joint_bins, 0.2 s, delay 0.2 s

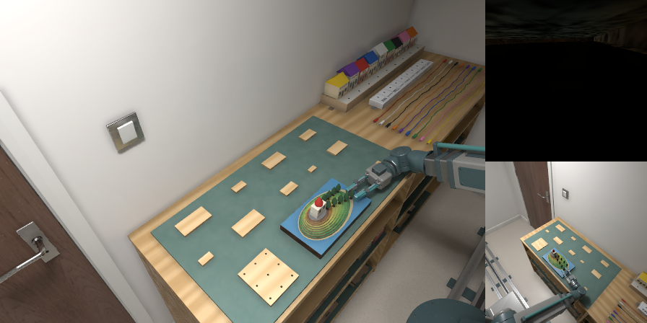R joints 11 63 22 22 83 -86 62, 536 133 885, 21 97 -14, -98 21 -1, 23. Torso joints 659. Base. Camera 247 843 1696, 56 -48 -68, -69 -72 -7

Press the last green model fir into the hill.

141 133 127 127 122 116 131 136 128 128 128 128
